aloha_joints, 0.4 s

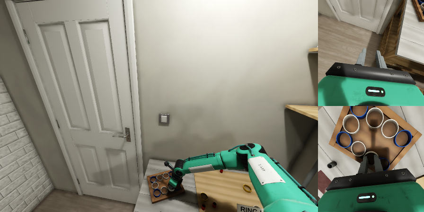R joints 68 52 -108 88 73 -41 9, 590 -336 813, 20 14 -97, 58 -82 0, 19. L joints 38 58 -92 125 -6 -52 76, 434 189 863, 63 -27 -73, -40 -91 -1, 30. Torso joints 773. Base. Camera 140 -39 1605, 85 -38 -35, -41 -91 0
[0.662, 1.010, -1.611, 2.180, -0.113, -0.902, 1.319, 0.27, 1.191, 0.911, -1.879, 1.534, 1.268, -0.715, 0.160, 0.18, 0.773, 0.000, 0.000, 0.000]

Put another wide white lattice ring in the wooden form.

[0.662, 1.010, -1.611, 2.181, -0.113, -0.903, 1.319, 0.27, 1.178, 0.894, -1.876, 1.514, 1.265, -0.708, 0.160, 0.20, 0.773, 0.000, 0.000, 0.000]
